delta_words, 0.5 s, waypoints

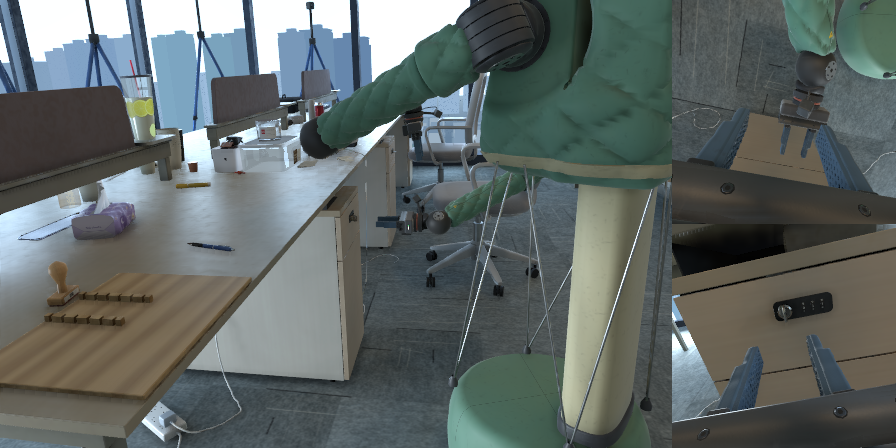R 130 546 1779, -98 0 20, 20 -3 98, 44. L 280 317 1812, 14 99 -3, -21 0 -98, 67. Base. Camera 1140, -2 29 96, 100 5 0

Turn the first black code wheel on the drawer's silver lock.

done
